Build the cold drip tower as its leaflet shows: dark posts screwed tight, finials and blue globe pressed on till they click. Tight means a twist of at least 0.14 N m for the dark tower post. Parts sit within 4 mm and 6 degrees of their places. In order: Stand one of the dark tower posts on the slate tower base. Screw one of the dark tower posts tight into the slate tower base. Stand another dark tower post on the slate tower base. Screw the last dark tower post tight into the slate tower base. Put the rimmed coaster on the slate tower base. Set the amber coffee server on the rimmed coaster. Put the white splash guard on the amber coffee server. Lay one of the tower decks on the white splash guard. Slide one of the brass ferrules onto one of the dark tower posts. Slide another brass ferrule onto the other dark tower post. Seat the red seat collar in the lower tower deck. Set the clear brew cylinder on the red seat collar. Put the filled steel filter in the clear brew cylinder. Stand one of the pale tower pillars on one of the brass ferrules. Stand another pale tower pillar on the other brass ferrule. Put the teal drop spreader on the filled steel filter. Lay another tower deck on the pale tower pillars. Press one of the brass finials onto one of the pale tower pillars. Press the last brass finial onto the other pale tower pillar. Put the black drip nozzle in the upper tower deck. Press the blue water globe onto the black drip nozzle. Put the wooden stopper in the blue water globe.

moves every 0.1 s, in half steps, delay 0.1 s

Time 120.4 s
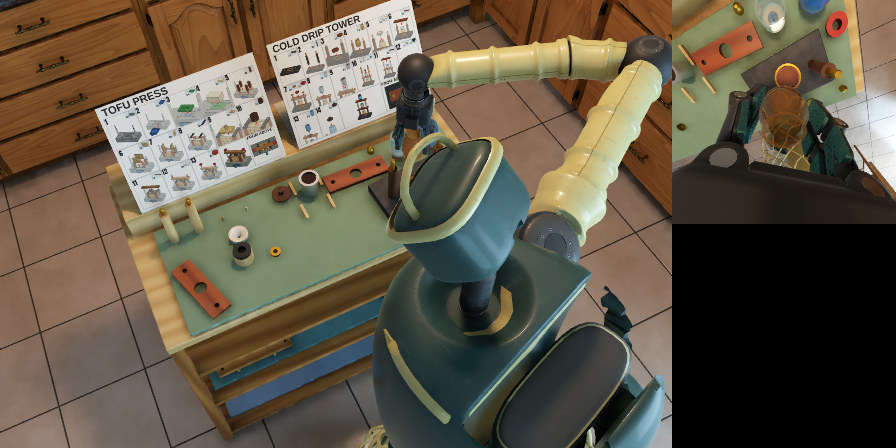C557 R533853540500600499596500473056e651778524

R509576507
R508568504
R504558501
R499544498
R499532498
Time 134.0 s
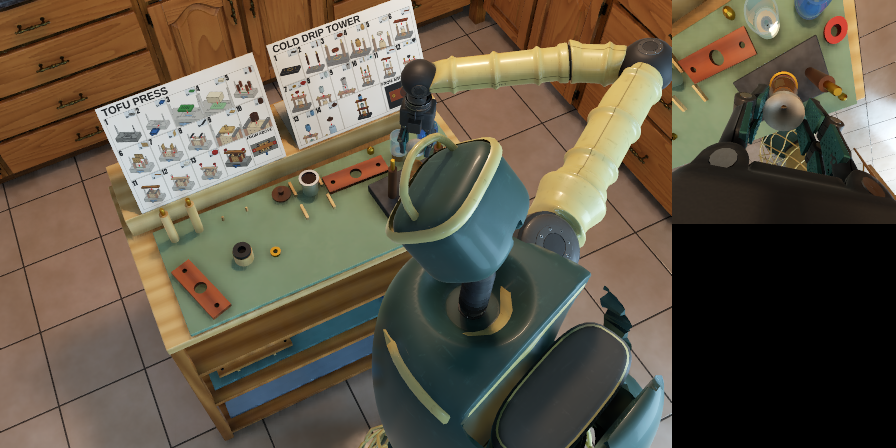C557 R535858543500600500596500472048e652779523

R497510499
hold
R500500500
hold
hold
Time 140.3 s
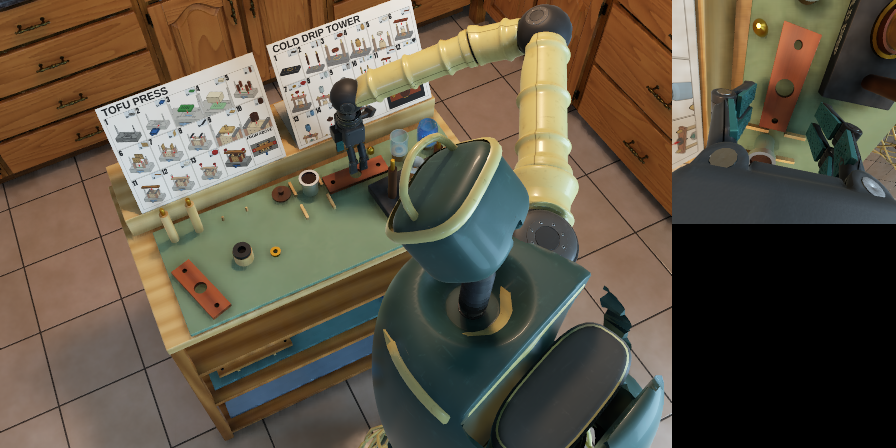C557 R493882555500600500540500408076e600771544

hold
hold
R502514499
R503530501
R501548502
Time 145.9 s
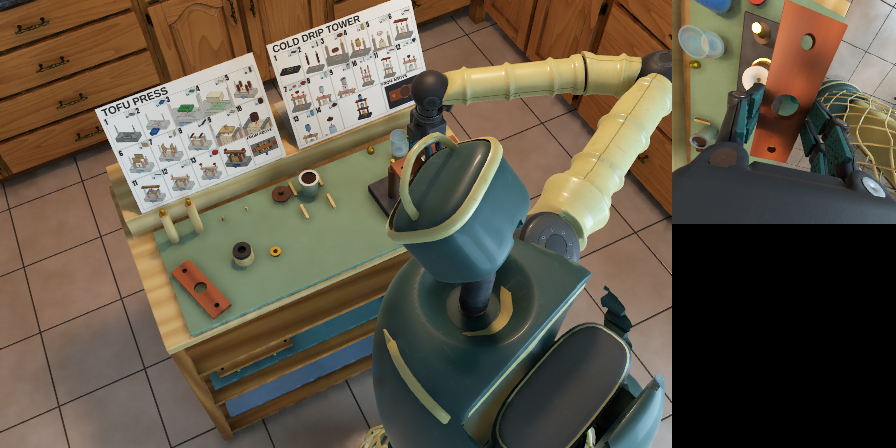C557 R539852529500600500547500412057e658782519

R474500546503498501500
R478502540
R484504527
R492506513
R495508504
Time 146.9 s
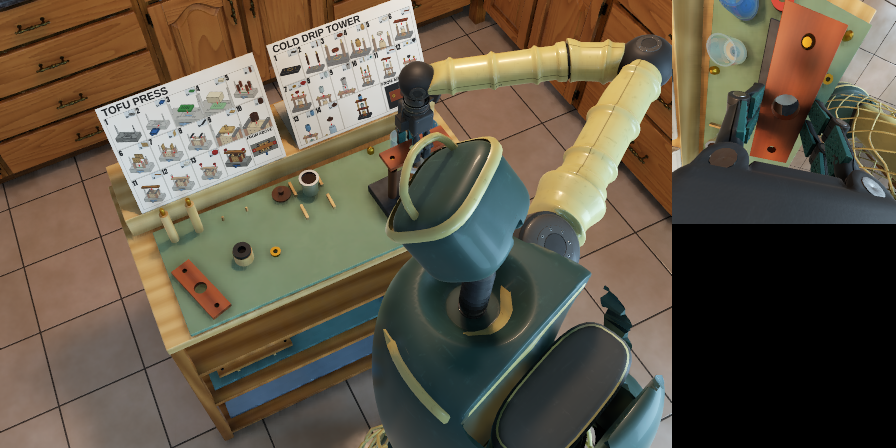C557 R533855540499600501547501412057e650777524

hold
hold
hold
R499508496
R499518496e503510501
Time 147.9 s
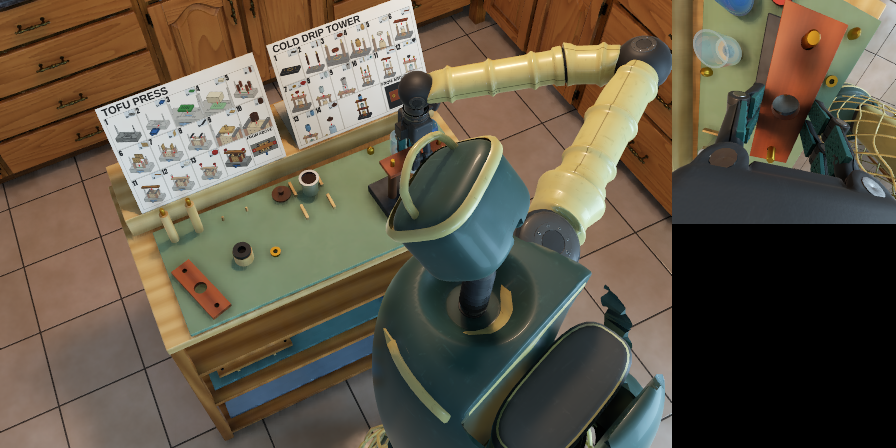C557 R533863540500600501547501412057e649778525

R499502498
R497502499
hold
hold
R497502499500500500510
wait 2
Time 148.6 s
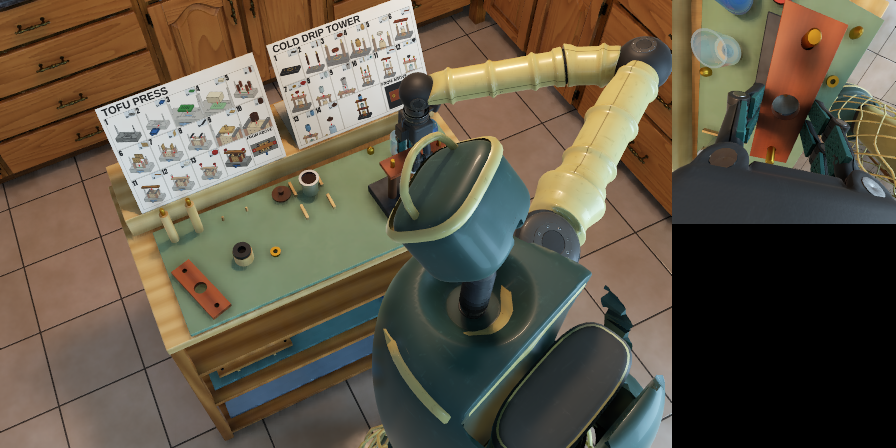C557 R533864540499600500547501412061e649778525

hold
R501490497
R501476497
R509462490500500500493
R522454479
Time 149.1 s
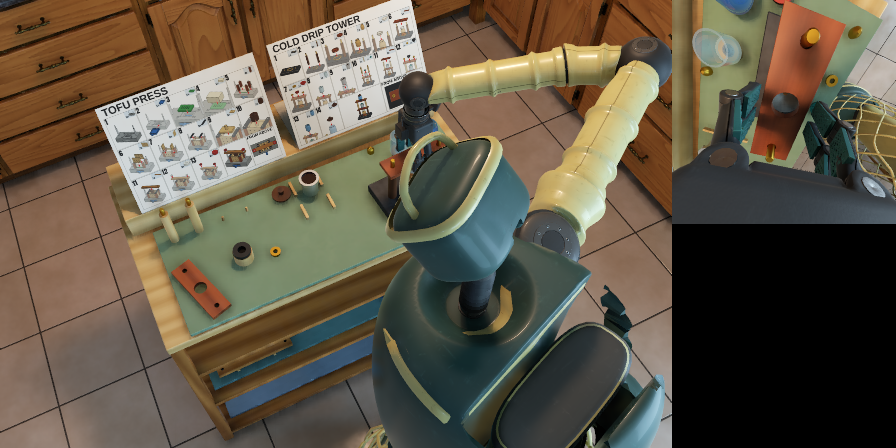C557 R533861540499600501547501412068e651779524

R537456466500498500481
R549472453499498498500
R551486452499498498492
R545496459
R535516466
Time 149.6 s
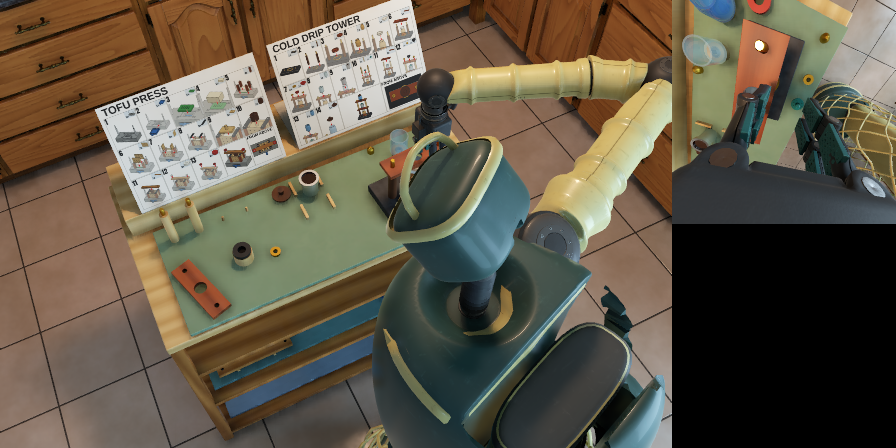C557 R545853529499600501549501413041e665788512

R527544473
R522570479
R520586480
R520594480499498498500
R517594483
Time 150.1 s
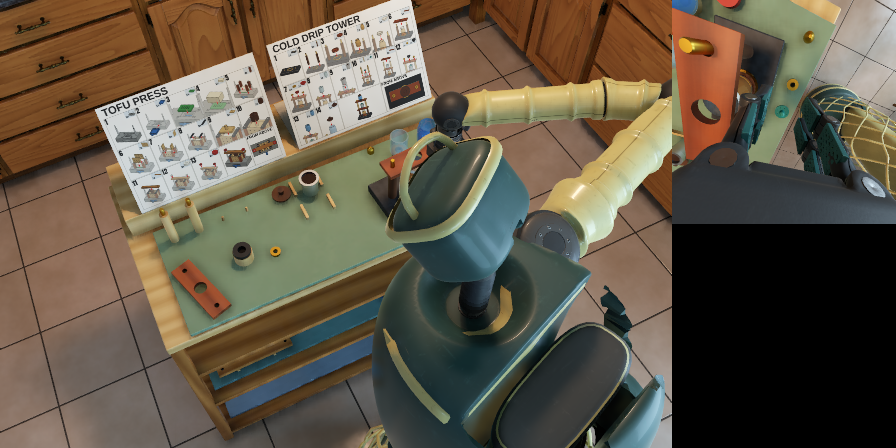C557 R552870523500600500549500413041e670792508

R512584487
R507566491
R502546495
R501530497
R499516498
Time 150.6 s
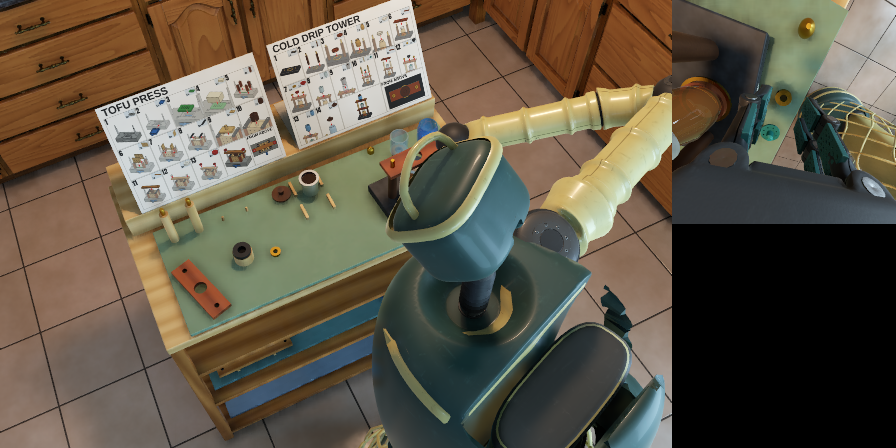C557 R555889521501600500549500413041e667791510

R497508499
hold
R500500500
hold
hold
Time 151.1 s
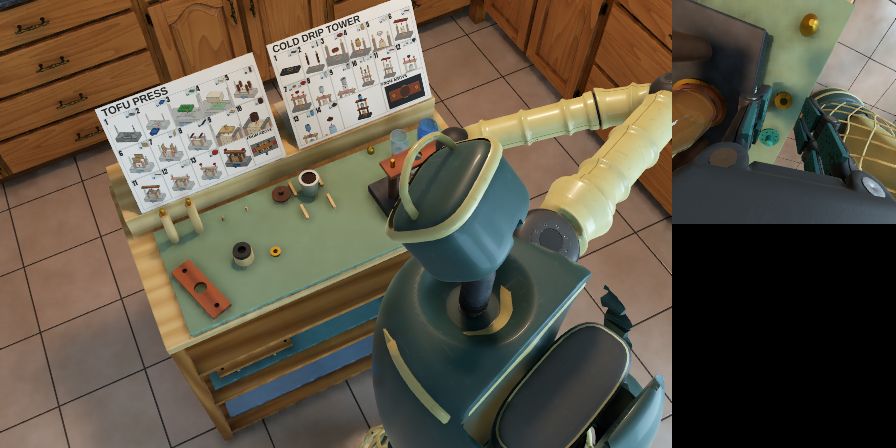C557 R555891521500600500550500413041e667791511

hold
R497512499
R497526497
R497532497
R499534498
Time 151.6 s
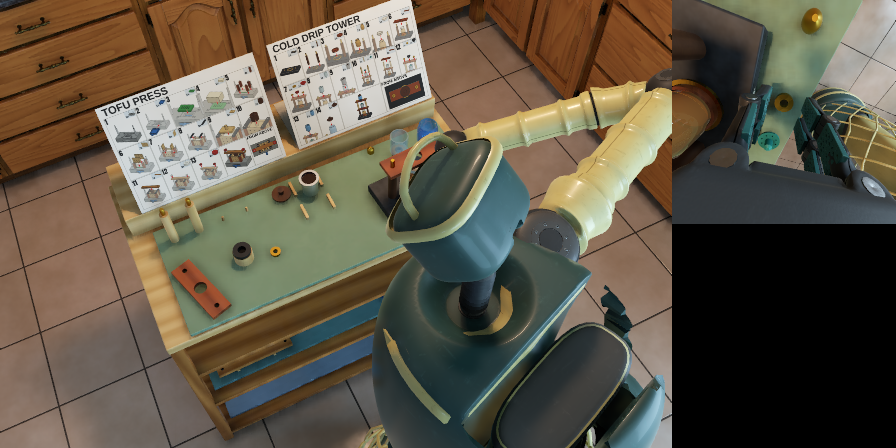C557 R554896520500600500550500413041e664789514

R500526500
R499516498
R499508498
R500504500
R500502500
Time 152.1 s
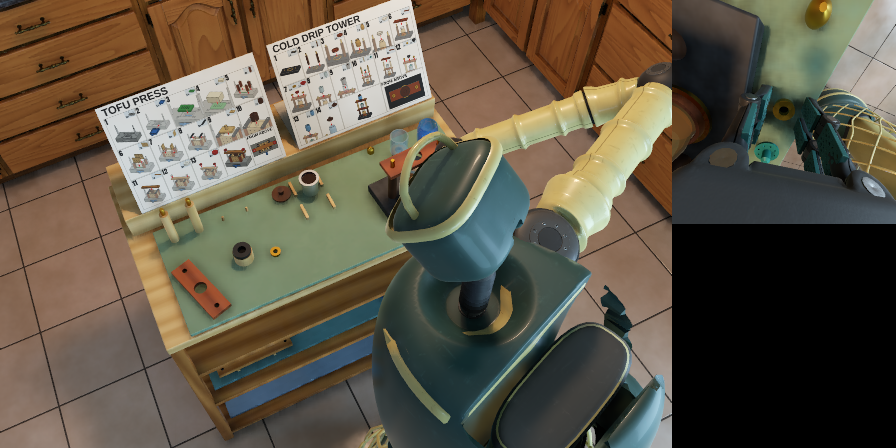C557 R555900520500600500550500413041e662789516

hold
R499498498500500500476
hold
hold
hold
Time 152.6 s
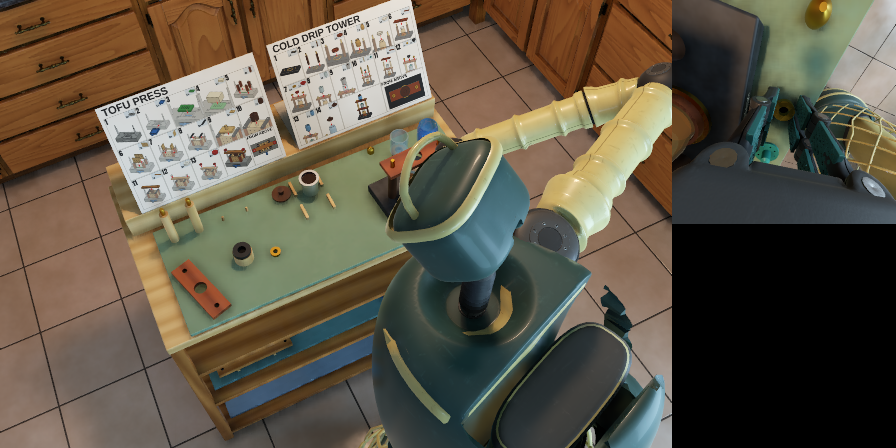C557 R555900520500600500550500413023e662789516

hold
hold
R498482501500500500493
R498460501500500500504
R501432502
R499408504
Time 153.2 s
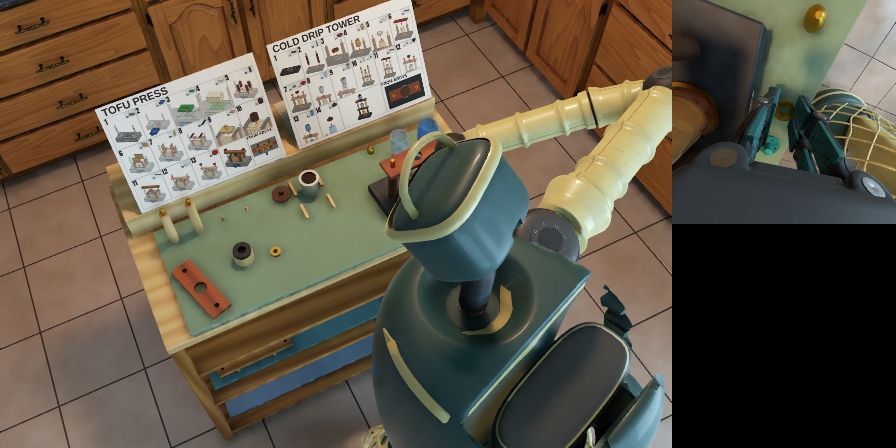C557 R554892521500600500550500413023e666791511

R498398511500496500500
R496398518499494498500
R496398525499494498500
R497400527499492498500
R496404536499488498500
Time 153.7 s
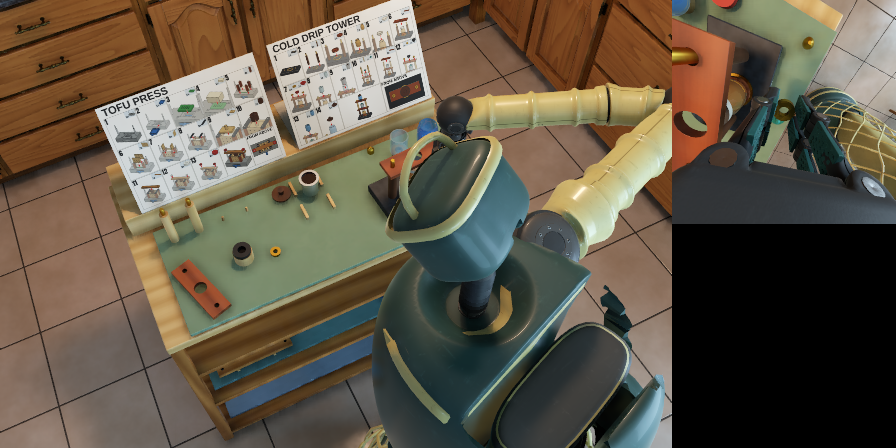C557 R554866526500600500553500415023e672794506

R493410545499486498500
R492422556500486500500
R492438560500484500500
R493456558500484500500
R492476550502484499500
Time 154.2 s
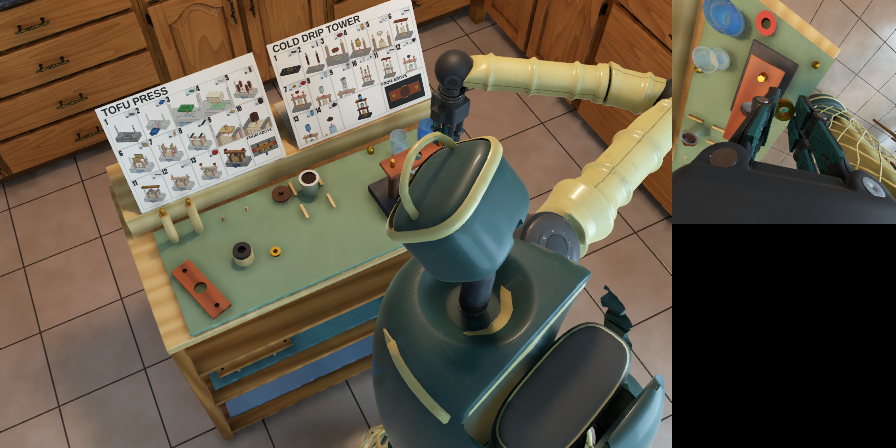C557 R552844541500600499565500424023e668790509

R493498541502488499500
R495512534502490499500
R497508527500492500500
R498500518500494500500
R499500509
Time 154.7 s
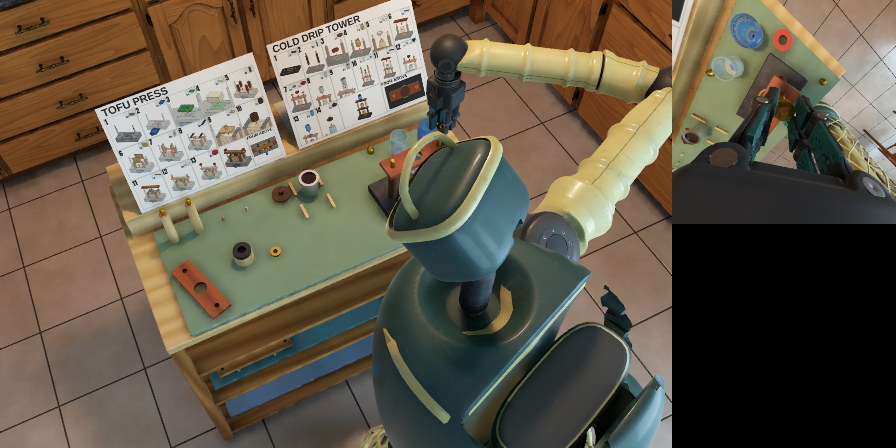C557 R551845550500600499572499431023e665787513

R499504503
hold
hold
hold
hold
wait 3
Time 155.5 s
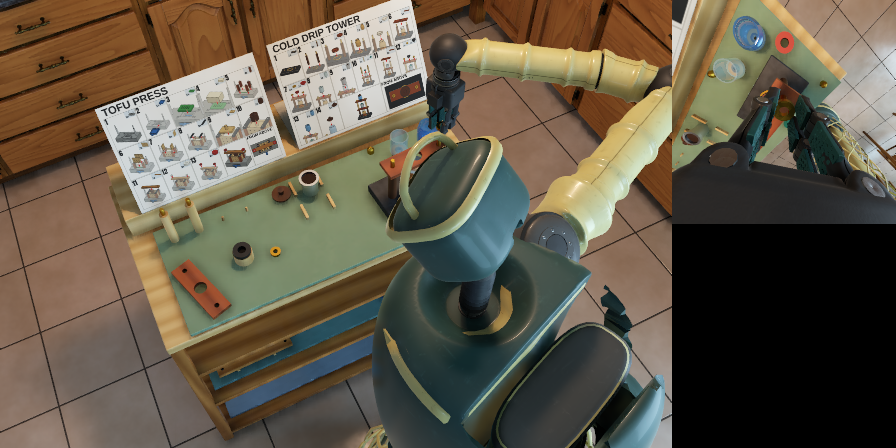C557 R551846551500600500572500431023e665787513

hold
R496508495
R495520493503500501500
R495530493
R495532493
R496526495
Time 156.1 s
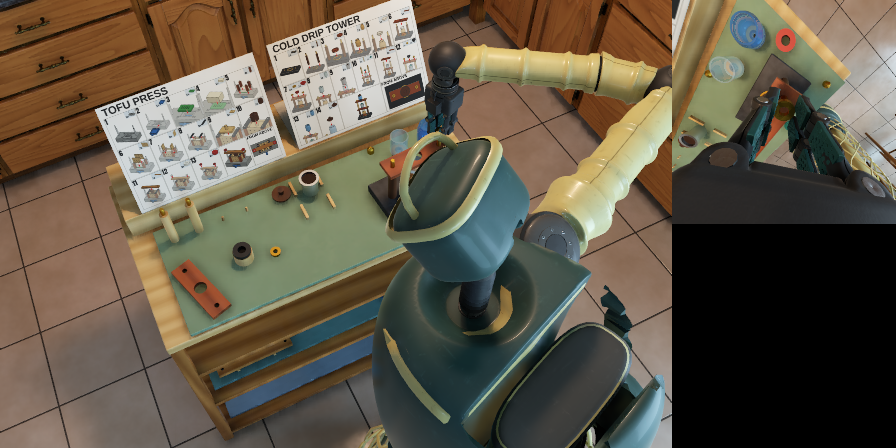C557 R550852549500600501572501431023e665787513

R497516497
R499510498
R499508498
R499510498
R498510501
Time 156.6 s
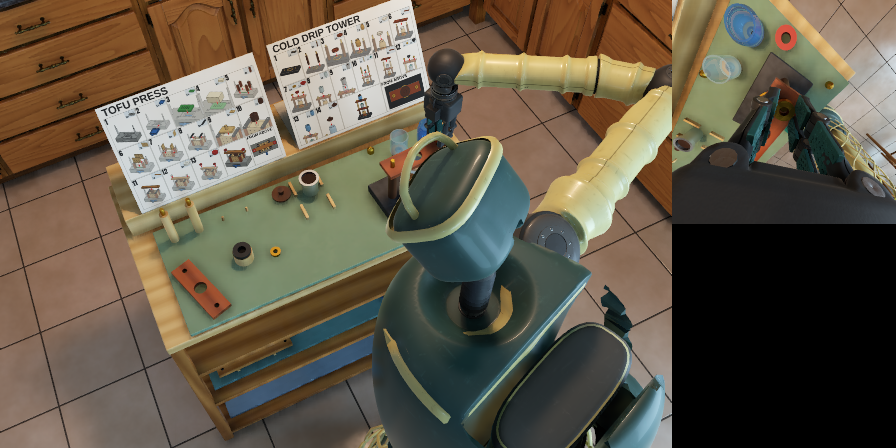C557 R550856549500600501572501431023e665787513

hold
R499500498
hold
hold
R499508498
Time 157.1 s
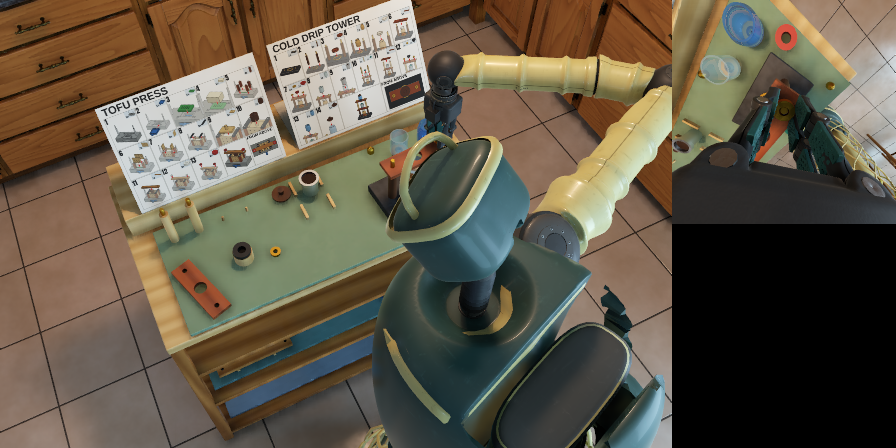C557 R550857549500600501572501431023e665788513

R499516498
R499518498
R499514498
R497508499
R497504499
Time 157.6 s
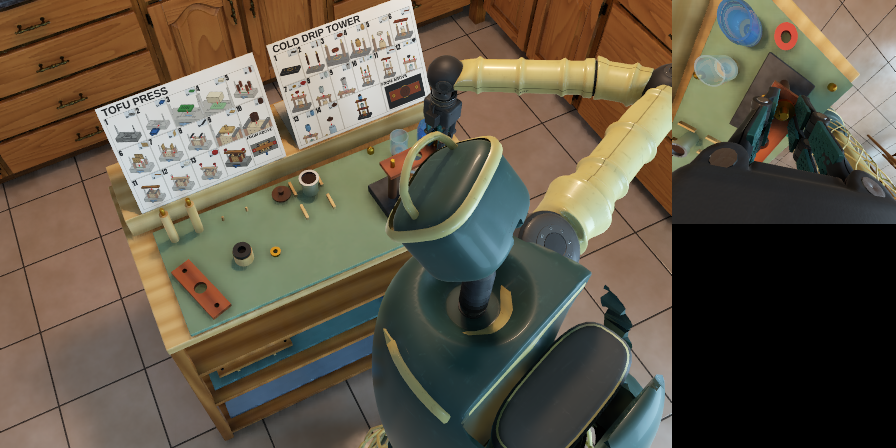C557 R550861549500600501572501431023e664787513

hold
hold
R499502498500500500514
hold
hold
hold
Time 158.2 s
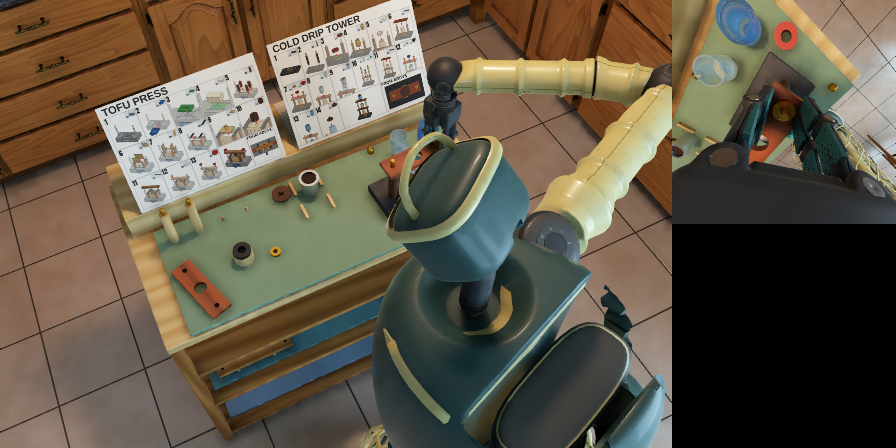C557 R550861549500600501572501431037e664787514

R497488499
R497474499
R487462494
R471456485500496500500
R453460476500492500500
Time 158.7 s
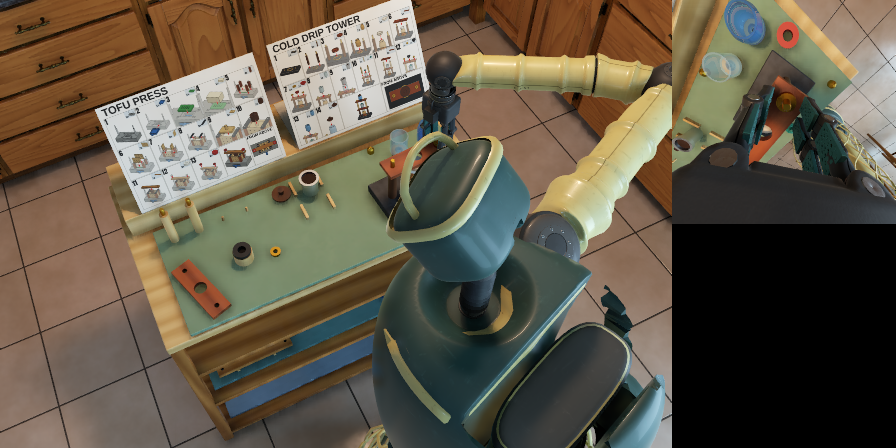C557 R547854548499600501573501432037e662786515

R439476471500490500500
R426490465500488500503
R415496458500488500500e425454552
R408498457500488500500
R407500455498486501500
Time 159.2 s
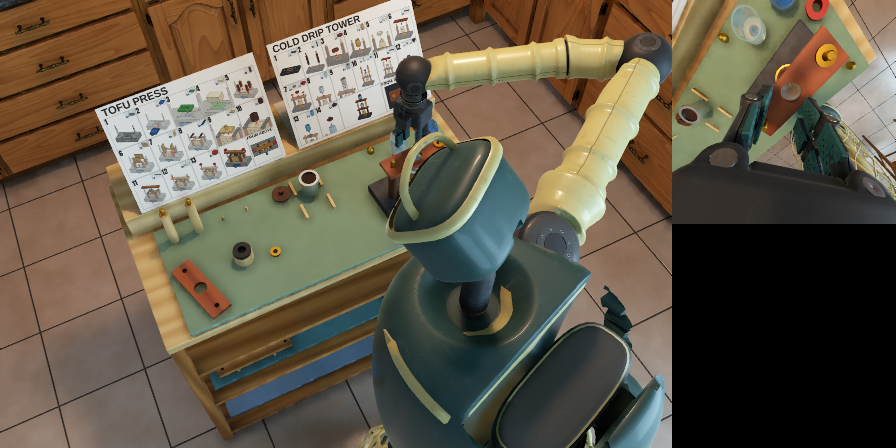C557 R526851538500600501580501440040e644773528

R407498455498484501500
R412500455500486500500
R417506459501488502503
R428516464499488503500e416478528
R426526465498488501504e408486529
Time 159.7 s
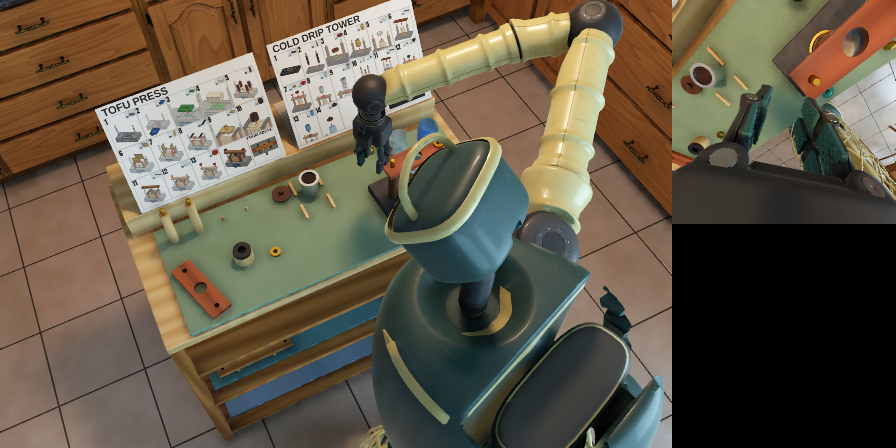C557 R503852526500600501587500451043e618761538

R419536463498488501500e396494529
R416544460501488502500
R415546458501488502500
R415544458499488503500
R416542460499488503500
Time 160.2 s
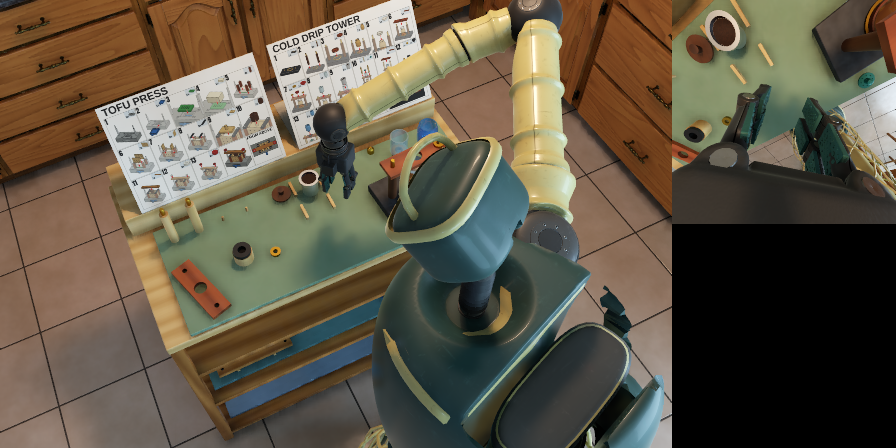C557 R480864515500600500592500462044e586760545

R416544460501488502500
R415544458501488502500e393522502
R415544458500486500500e393528498
R414544461499486503500
R416544460499488503500
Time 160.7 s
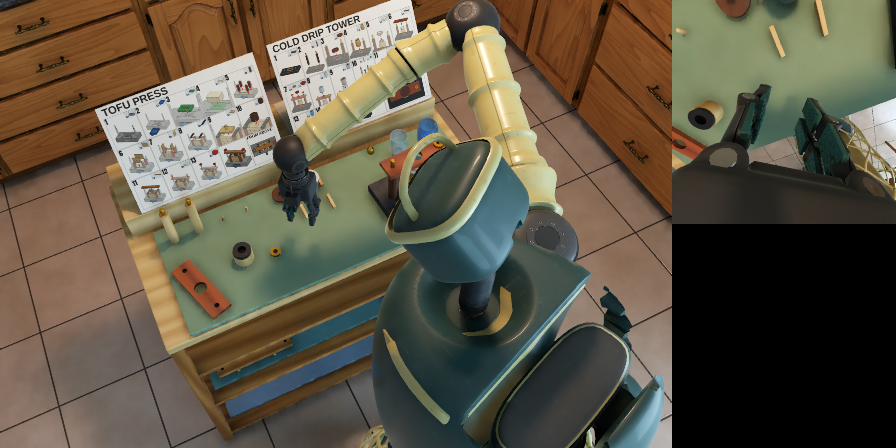C557 R456876503501600500596499474044e555765544

R418544461501488502500
R431544467501490502500
R453544481501492502500
R476538492
R492528496
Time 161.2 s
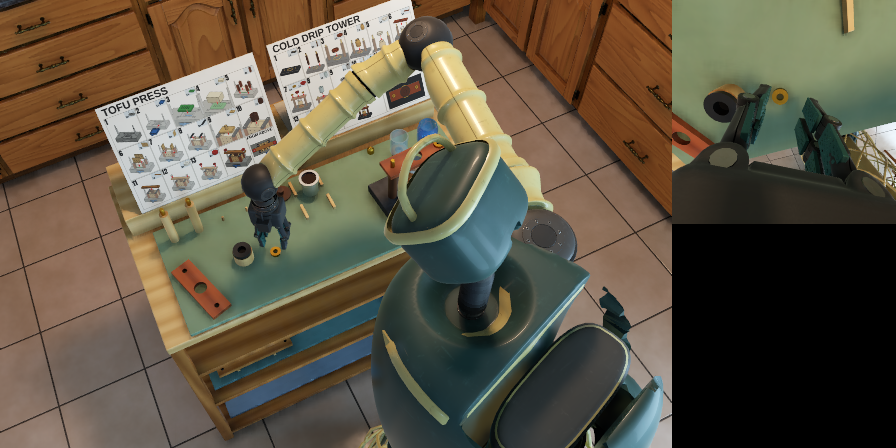C557 R440888495501600500598499482044e535772540

R498516501
R500508500
R500504500
R503502501
hold
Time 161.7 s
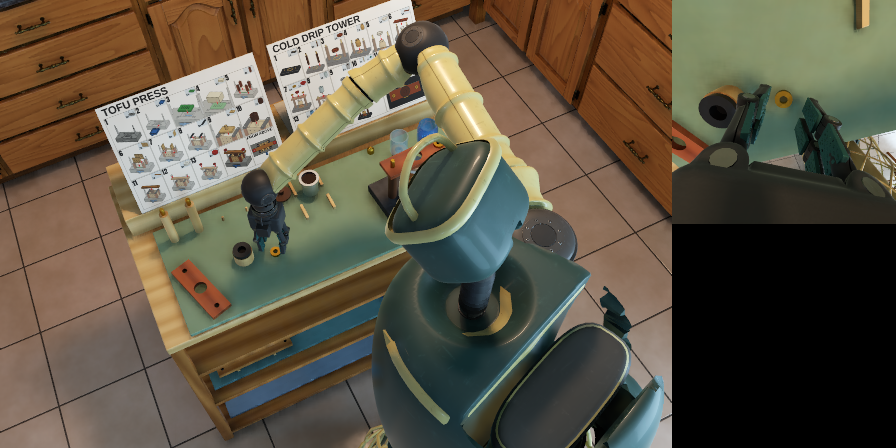C557 R440891495500600500598500482044e535774540

hold
hold
R498512501
R498526501e494522500
R499534498
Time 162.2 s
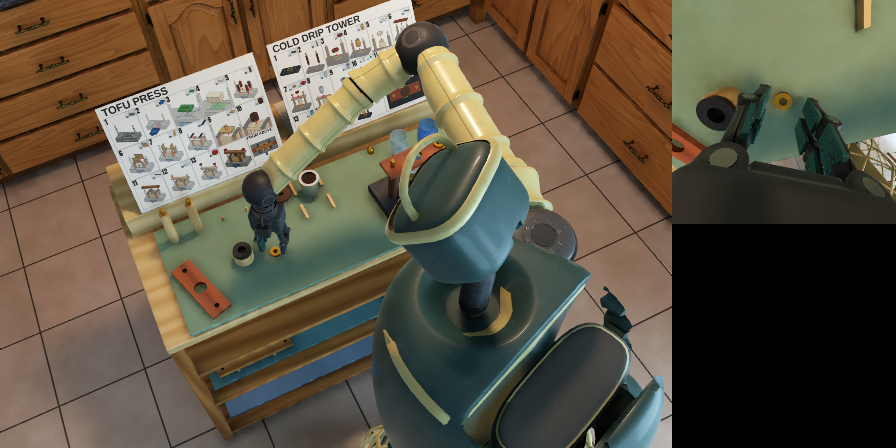C557 R440894495500600500598500482044e534776540

R499536498
R499530498
R500516500
R500508500
R499504498
